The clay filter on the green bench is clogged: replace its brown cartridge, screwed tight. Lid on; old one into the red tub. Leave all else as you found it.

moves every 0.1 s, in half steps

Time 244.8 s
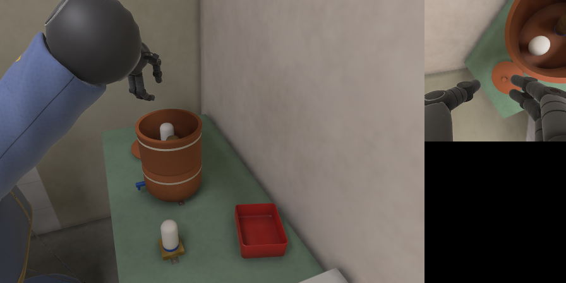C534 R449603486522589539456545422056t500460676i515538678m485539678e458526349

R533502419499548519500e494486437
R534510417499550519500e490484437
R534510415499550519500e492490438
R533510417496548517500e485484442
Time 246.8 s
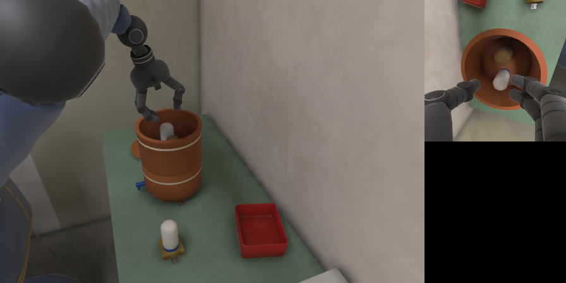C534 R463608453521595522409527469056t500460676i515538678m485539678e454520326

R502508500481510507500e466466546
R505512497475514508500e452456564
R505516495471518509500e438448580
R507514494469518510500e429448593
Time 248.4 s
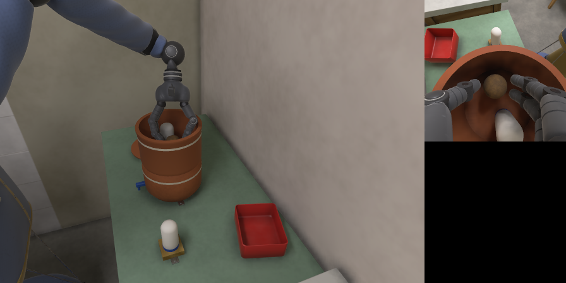C534 R469629447500588453400500500056t500460676i515538678m485539678e416509395

R498516500
hold
hold
Rt500504500i500496500m500496500
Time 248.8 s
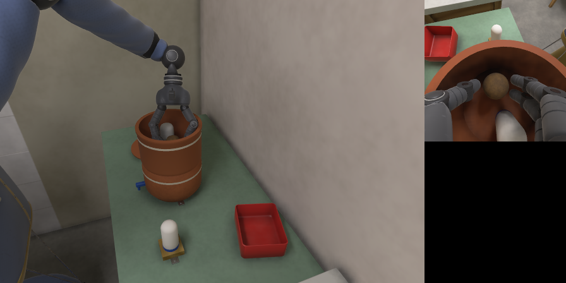C534 R469631447500588453400500500056t500460676i515538678m485539678e417510394

Rt500511500i500489500m500488500
Rt500511500i500489500
Rt500503500i500497500m500498500
Rt500512496i500491497m500492497
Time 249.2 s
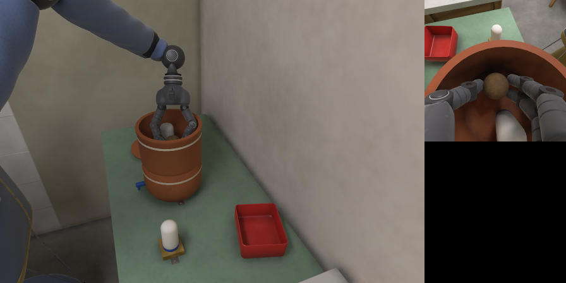C534 R469631447500588453400500500043t500467677i515532678m485532678e418510394

Rt500524491i500483494m500483494
Rt500530487i500477492m500477492
Rt500529488i500478493m500478493
R496496501t500530488i500476493m500477493
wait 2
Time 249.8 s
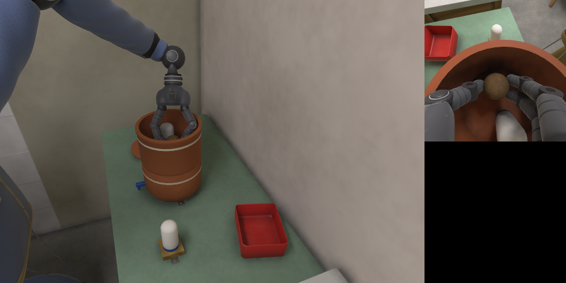C534 R469632446500588453400500500038t500469675i515530677m485530677e418510394

R496496501500492500500
R494496501500482500500
R494496501500474500500
R494496501500466500500
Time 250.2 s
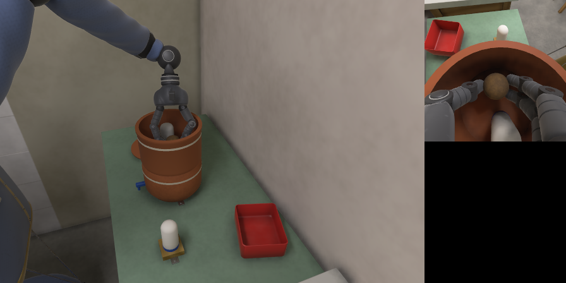C534 R469632447507588454401500485038t500469675i515530677m485529677e416509393

R494496500500462500500e498490484
R494496500500460498500e509492479
R494496500500460500500
R494496500500462500500
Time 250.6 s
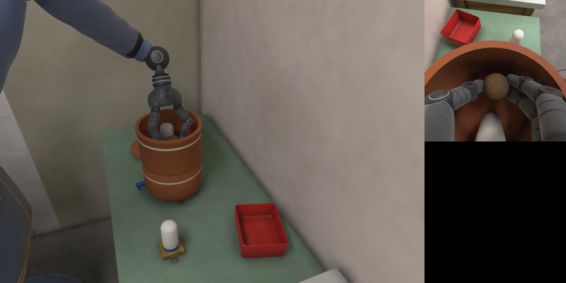C534 R469632446520588457409500458038t500469676i515530677m485529677e415506389

R494496500500462500500e511494470
R494496500500462500500e522496465
R494496500500462500500
R494496500500464500500t500523492i500482495m500483495
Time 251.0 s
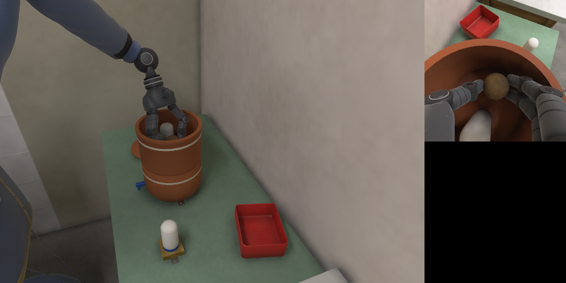C534 R468632446531588465425500434038t500469676i515530678m485529677e416503382

R496496499500478500500t500508498i500494499m500494499
R496496501t500499500i500501500m500501500
Rt500498500i500502500m500502500
Rt500498500i500503500m500503500
Rt500497500i500504500m500504500
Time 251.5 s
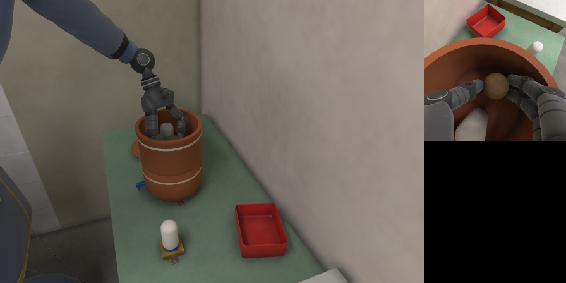C534 R468631446533588467429500429044t500466676i515533678m485532677e415502380

Rt500494500i500507500m500507500
Rt500494500
hold
hold
R498496500t500500501m500501501
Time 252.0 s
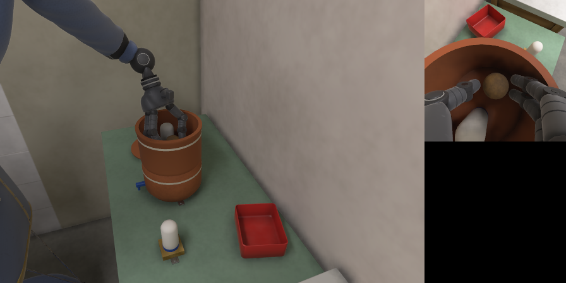C534 R468631446533588467429500429057t500460676i515539678m485539677e415502380

R498482500504504501500
R498466500507506502500
R498458499511512501500
R498458499514520498500
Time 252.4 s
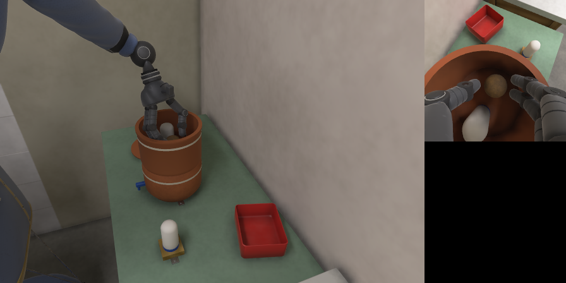C534 R468626446531590470426503433057t500460677i515539678m485539678e416500374

R500464500518534497500
R502472500522548496500t500505500i500496500m500495500e531506459
R500478500526556495500t500513500i500488500m500487500e539510457
R498480499526560495500i500488500e546514453
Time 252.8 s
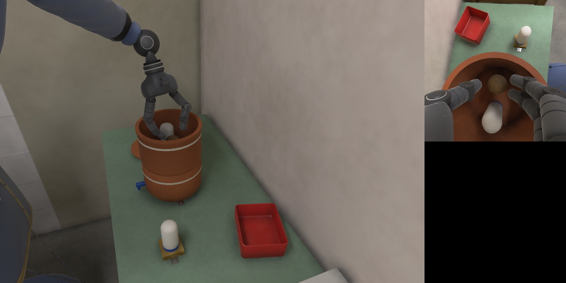C534 R468620446524594476408514463048t500465677i515536678m485535678e422500365

R500482498524564496500t500513500i500488500m500487500e548518455
R500486500522564496500t500513500i500488500m500487500e549520458
R500488500522564498500t500506500i500488500m500493500e547522459
R498486500520566499500t500506500i500495500m500494500
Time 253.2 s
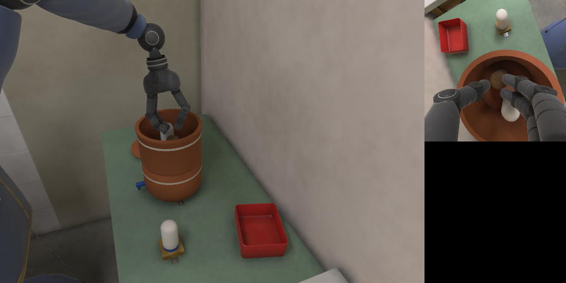C534 R469617446516597484403519513018t500480677i515521678m485520679e432504354

R498488499518566499500t500501500m500498500
R500490498517566502500t500507498i500497499m500494498e530514463
R500492500517566504500t500501500i500497500m500498500e514506467
R498492500515566502500t500506498i500495499m500495499e525514467
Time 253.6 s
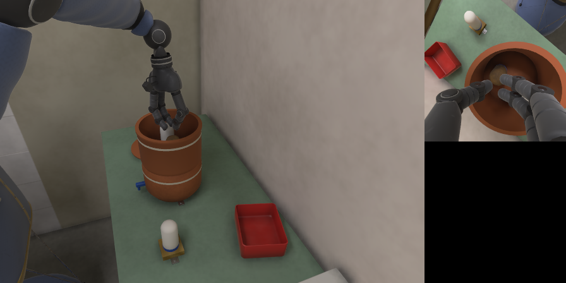C534 R469615446509599491422512562010t500484676i515517678m485516678e438507346

R498494499513566503500t500498500i500499500m500500501e539528467
R501496498512566505500
R500498500510566506500t500497501
R498502500508568506500m500501500e523518478
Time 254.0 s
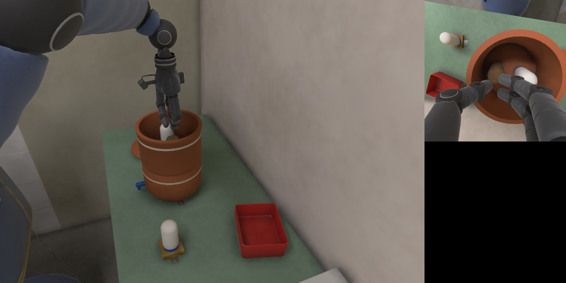C534 R469614445503600497462503593010t500483676i515516678m485515678e447513339

R496512501505568503500e508506483
R496518499502564501500e518516489
R498520500502556501500e529524493
R500520502500544500500e528524497
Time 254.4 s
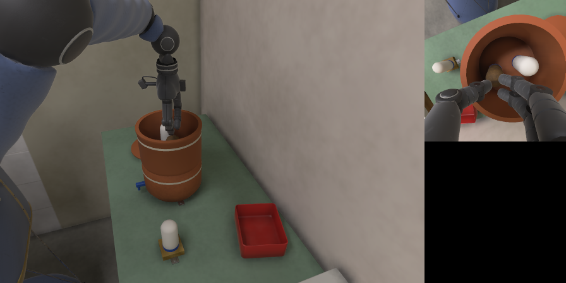C534 R469618445500600500510500600011t500482677i515516678m485516678e450516337

R498520500500528500500e520520499
R494520501500514500500
R496520501
R498518500
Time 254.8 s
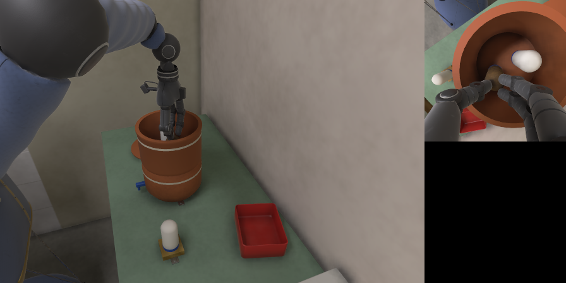C534 R469623445500600500524500597011t500482677i515516678m485516678e453519337

R498512500
R498508500500500500500
hold
Ri500501501m500501501
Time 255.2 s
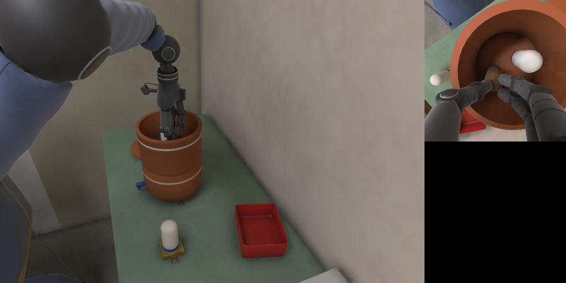C534 R469624446500600501524499597011t500482676i515516678m485515677e454520337

R498508500498494500500
R498508500498458500500
R498508500500422500500e486486503
R498508499500406500500e480480503
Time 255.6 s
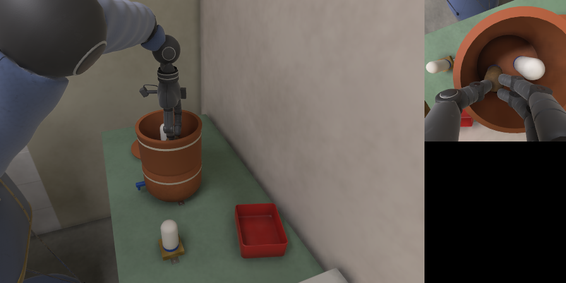C534 R469624446500600500494500600011t500482677i515515678m485515677e452518337

R498508499500402500500t500501500m500502501e479482505
R498508499500400500500i500501501e479482507
R498508500500400498500m500503502e477480508
R498508500500402498500i500501501e476480510
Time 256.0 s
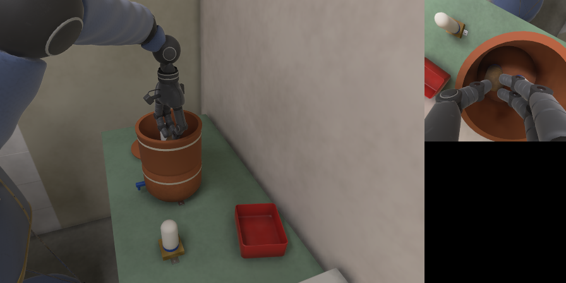C534 R469624446500600501428499569012t500482677i515516678m485515678e446512338

R498508499500402498500e476480510
R498508499500400498500t500502500e476480510
R498508499500398498500e472480513
R500508498498398499500e469480516
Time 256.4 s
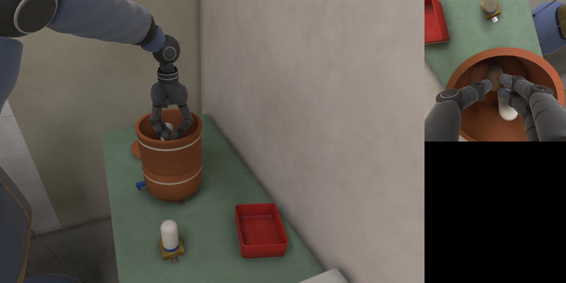C534 R469624446500600501400500501012t500482677i515517678m485516678e439507339

R500510500500398498500e469480516
R500510500500396500500e469480514
R500510498500396498500i500499501e469480516
R500510498500398498500i500498501e469480514
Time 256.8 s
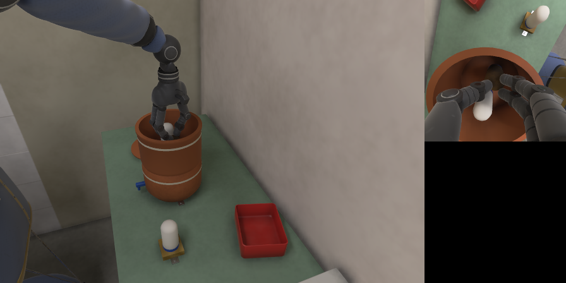C534 R468624446499600500428500431012t500483677i515518678m485516678e431502343

R500510500501398498500t500500499m500502500e467482517
R500510500502396500500e467482517
R500510500502396500500e468484519
R500510502502396500500i500498501m500499500
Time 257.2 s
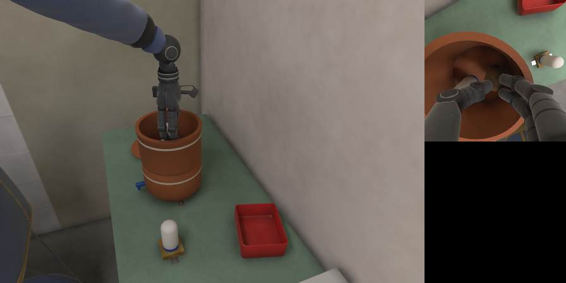C534 R469624445500600499496499400012t500483676i515517678m485518679e422497347

R499510502502396500500
R496510501502396500500
R496510501502396500500m500498499e465486523
R496510501500396502500m500498499e464488528
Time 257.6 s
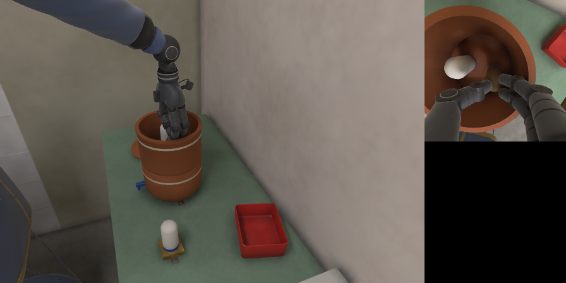C534 R469624445501600500568499427012t500482676i515515678m485518679e412493351

R496504501500420502500t500496501i500504502m500502499e479494516
R496494501500462502500t500495501i500505502e500500498
R496490501500512502500t500496500i500505501m500503500e544514470
R497492503500562500500t500499500i500503500e601540443
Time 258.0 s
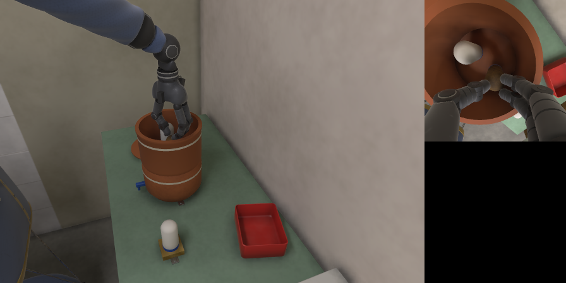C534 R469623446500600500586500449018t500478677i515519679m485519678e412493351

R498496500500592500500i500500499e636564434
R498498500500600500500e643582445
R496498501500600500500e611572467
R497498503498600500500
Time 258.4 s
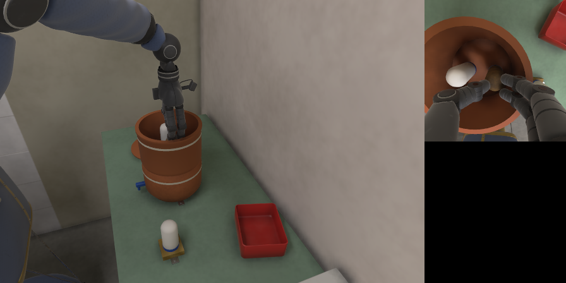C534 R469622445500600501530501405018t500479677i515519679m485519678e439508338

R495496503498598500500
R495498503498596500500
R498498500498596500500t500503500i500497499m500497500
R498500500498596500500t500506498i500494498m500496499e527524499
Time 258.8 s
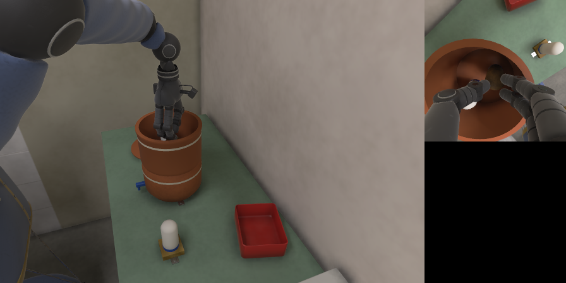C534 R469622445500600500457500410017t500479677i515519678m485519678e448514337

R496500501498596500500t500502500i500497500m500498500
R497498503500596498500t500507497i500495498m500495498
R499498502500596498500t500499501i500501501m500501501e525524500
R498498500500596500500t500504499i500496499m500497499
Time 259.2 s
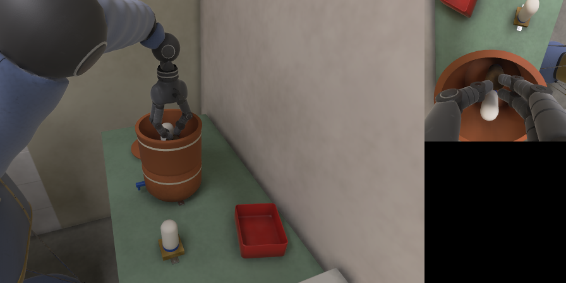C534 R469622445500600500407501463007t500485675i515514677m485515677e453519336

R496498501500596500500t500510496i500491497m500492497e523522500
R498500500498596500500t500498501i500501501m500500501
R497498503498596500500
R497498503500596500500e523524500
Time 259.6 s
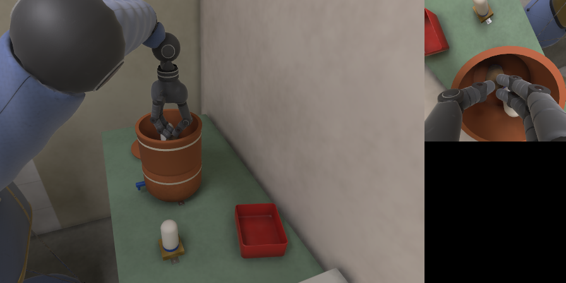C534 R469622446500600500406500535005t500486675i515513677m485514677e458524337

R498498500500596500500
R496498501500596500500e518522499
R498500500500592500500i500501500
R496498501500588500500e506506500
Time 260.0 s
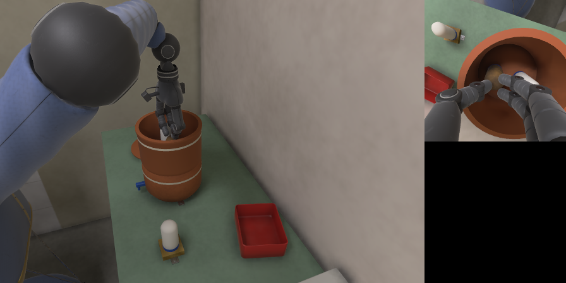C534 R469622446501600500453500588011t500482676i515516678m485515678e462528336

R498498500498588500500e492490502
R496496501498592500500e499498502
R496500501500582500500e510512498
R498512500500546500500e508510498
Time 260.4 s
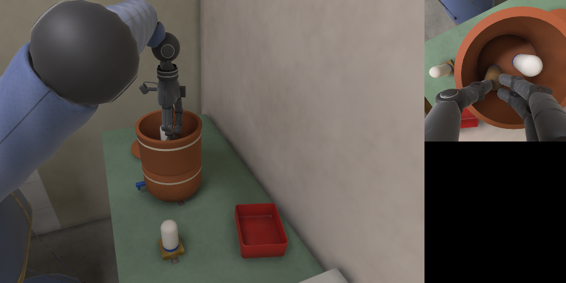C534 R469622446500600500518500598011t500482676i515516678m485515678e461528337

R498518500500514500500e502502500
hold
Rm500501501
hold
Rm500502501
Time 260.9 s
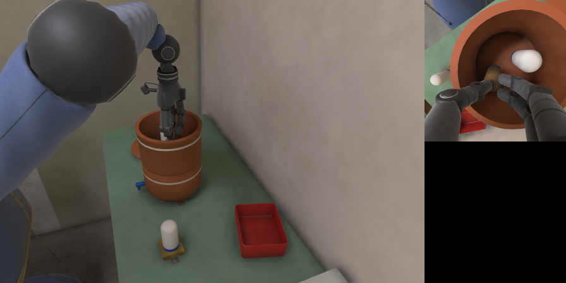C534 R469623446500600500524499597011t500482676i515516678m485515678e461527336

R498510499500488500500
R498510499500450500500
R498510500498416500500e490490502
R498510500498404500500m500502501e485482506
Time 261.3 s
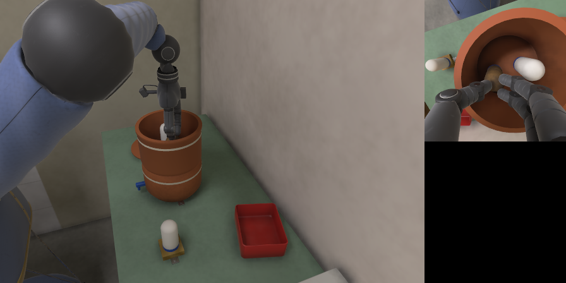C534 R469623446500600501491499600011t500482676i515516678m485515677e459525336

R498510500498400500500e485484504
R498510500500400500500t500501501m500503502e484484502
R498510500500400500500e484484502
R498510500500400498500e485484504
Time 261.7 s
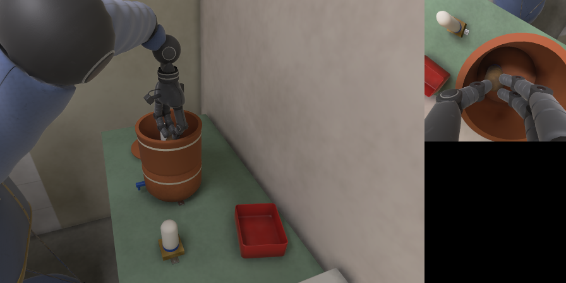C534 R469623445500600500426499567011t500483677i515517678m485515678e454520337

R498512500500400498500e483484504
R498512500500400500500m500503502e483484504
R498512500500402500500e483484506
R498512500500402500500e481484507
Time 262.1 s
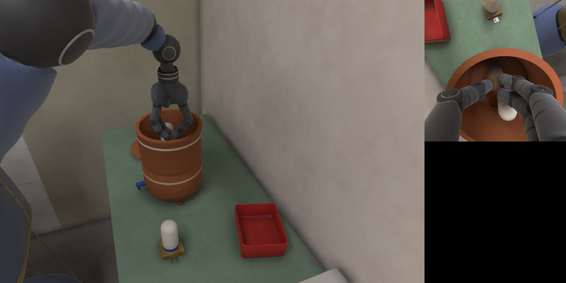C534 R469623445500600500400500499011t500483677i515517678m485515678e449515337

R498512500500400498500t500500499e479482507
R498512500500400498500m500504502e477482508
R500512500500400498500i500498500e477482508
R500512500500400498500m500505502e477482508
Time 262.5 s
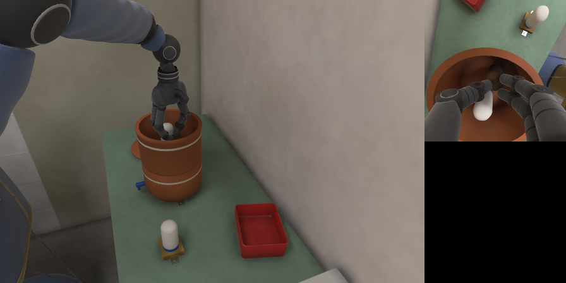C534 R469623446499600500427499432011t500483676i515518678m485515678e443510339

R500512500501400498500e475480506
R500512500502398500500e473480507
R500512500502396500500i500497500
R499512502501396498500
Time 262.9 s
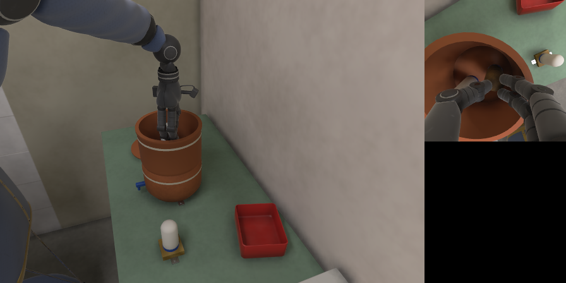C534 R469623445499600500494499400011t500483676i515517678m485515678e435504341

R499512502501396498500i500497501m500505503
R499512502502394500500e470482512
R499512502502394501500i500497501m500506503e468482512
R499512502502396501500
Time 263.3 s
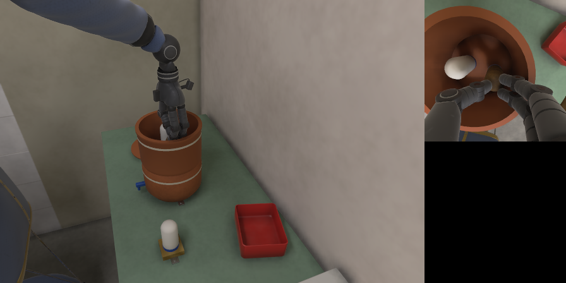C534 R469623445500600499566499425011t500482676i515516678m485515678e426499345

R497508503502416500500t500497500i500501500m500510502
R496498501502456500500i500503500m500511502e497498497
R496492501500506502500t500497500m500511502e540520477
R496490501500558502500i500503500m500501499e595554459
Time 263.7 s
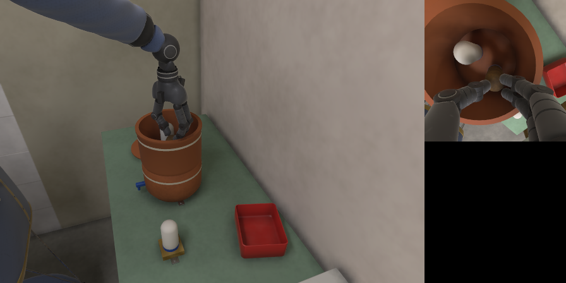C534 R469623446500600500587499450019t500480676i515518678m485525680e426499344

R498494500500588500500m500496499e602564464
R500498500500596500500m500495499
R495498503500596500500m500496499
R493496504498598500500
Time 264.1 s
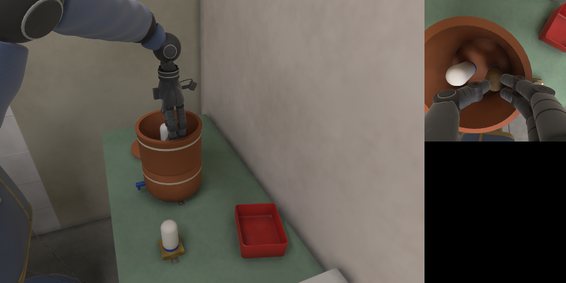C534 R469622445500600501533501406019t500479676i515520678m485521679e442509338

R496498501498596500500e529522499
R498500500500596500500
R498500500500596500500t500501500i500498500m500498500
R498498500498596500500t500504499i500496499m500497499e527524501
